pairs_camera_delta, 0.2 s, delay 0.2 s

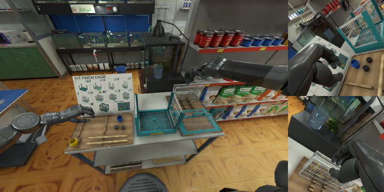R 295 -100 655, -2 59 81, -10 -80 58, 14, tips 15 33 124, 21 62 126, 4 61 125, -12 62 121, -28 64 109. L -300 123 535, 36 44 82, -68 73 -9, 16, tips 15 -31 125, 24 -62 125, 6 -62 125, -10 -40 66, -21 -39 60. Base. Head -5 43. Camera 628, 0 -73 -68

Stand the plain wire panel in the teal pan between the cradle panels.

R: position x=+61 y=-1 z=+45 rotation rx=-10.1 ry=-1.7 rz=-3.3 grip=+1 thumb thumb_x=+0 thumb_y=+1 thumb_z=+0 index index_x=+0 index_y=+0 index_z=+0 middle middle_x=+0 middle_y=+0 middle_z=+0 ring ring_x=+0 ring_y=+0 ring_z=+0 little little_x=+0 little_y=-1 little_z=+0 | L: position x=+0 y=-1 z=+1 rotation rx=+0.0 ry=+0.0 rz=+0.0 grip=+1 thumb thumb_x=+0 thumb_y=+0 thumb_z=+0 index index_x=+0 index_y=+0 index_z=+0 middle middle_x=+0 middle_y=+0 middle_z=+0 ring ring_x=+0 ring_y=+0 ring_z=+1 little little_x=+0 little_y=+0 little_z=+0 | base forward=+0 left=+0 turn_left=+0.0 | head pan=+0.0 tilt=-0.1
